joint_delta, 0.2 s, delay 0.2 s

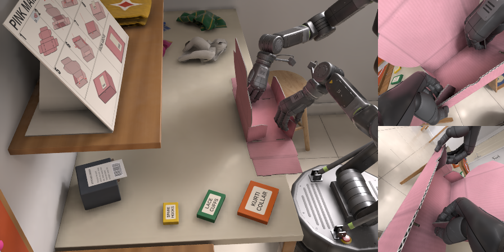R joints 26 28 -38 95 51 -58 -51, 481 -104 818, 35 -6 -93, 22 98 2, 0, tips 14 36 124, 21 49 123, 5 50 124, -12 50 122, -27 50 109. L joints 53 35 -84 118 22 -85 82, 390 84 854, -5 0 -100, -100 0 5, 23, tips 13 -25 123, 21 -62 125, 4 -65 125, -13 -62 121, -28 -64 109. Torso joints 352. Base. Camera 784 1086 1750, -4 -75 -66, -100 7 -2

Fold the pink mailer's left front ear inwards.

R496497495480501508488501t503515495i500499500m500498499r500499499l500500500 L498493499500496494504478t502489499i500506500m500505500r500505500l500505500 B500500500
